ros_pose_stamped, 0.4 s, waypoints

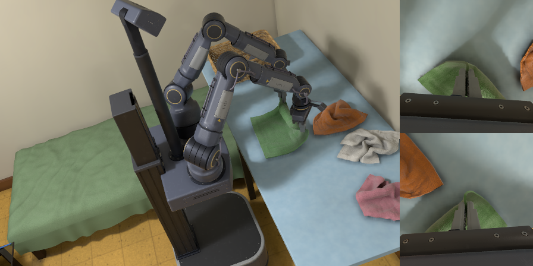R 502 -109 904, -1 0 -100, -67 -74 1, 3. L 501 105 902, -1 1 -100, 67 -75 -1, 3. Base. Camera 19 -1312 2201, 4 73 -68, 94 -25 -22
right_pose: {position: {x: 0.5016, y: -0.1087, z: 0.9038}, orientation: {x: 0.934, y: -0.358, z: -0.003, w: 0.003}}
right_gripper: {position: 0.0032}
left_pose: {position: {x: 0.5008, y: 0.1051, z: 0.9018}, orientation: {x: -0.934, y: -0.356, z: 0.003, w: 0.005}}
left_gripper: {position: 0.0033}
base: {forward: 0.0000, left: 0.0000, turn_left: 0.000}

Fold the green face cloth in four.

right_pose: {position: {x: 0.5091, y: -0.1091, z: 0.8976}, orientation: {x: 0.934, y: -0.358, z: -0.002, w: 0.003}}
right_gripper: {position: 0.0035}
left_pose: {position: {x: 0.5088, y: 0.1057, z: 0.8959}, orientation: {x: -0.934, y: -0.356, z: 0.002, w: 0.004}}
left_gripper: {position: 0.0039}
base: {forward: -0.0001, left: -0.0002, turn_left: 0.000}
